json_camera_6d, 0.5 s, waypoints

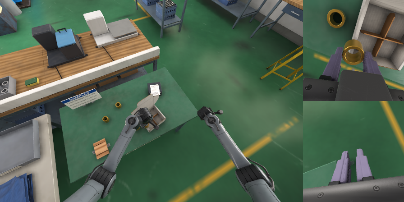R 440 130 887, 52 26 81, 26 86 -44, 16. L -43 167 833, -3 42 91, 74 -60 30, 45. Base. Head 0 63. Camera 1745, 0 -45 -89
{"right": {"position": [0.440, 0.130, 0.887], "rotation": [0.815, -0.438, -0.381, 0.258, 0.861, -0.437], "gripper": 0.016}, "left": {"position": [-0.043, 0.167, 0.833], "rotation": [-0.675, -0.677, 0.294, 0.738, -0.604, 0.301], "gripper": 0.045}, "base": [0.000, 0.000, 0.000], "head": [0.000, 1.099]}

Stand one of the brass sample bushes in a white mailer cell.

{"right": {"position": [0.440, 0.130, 0.887], "rotation": [0.815, -0.437, -0.381, 0.258, 0.862, -0.437], "gripper": 0.016}, "left": {"position": [-0.005, 0.143, 0.837], "rotation": [-0.609, -0.729, 0.311, 0.792, -0.542, 0.280], "gripper": 0.035}, "base": [0.000, 0.000, 0.000], "head": [-0.001, 1.099]}
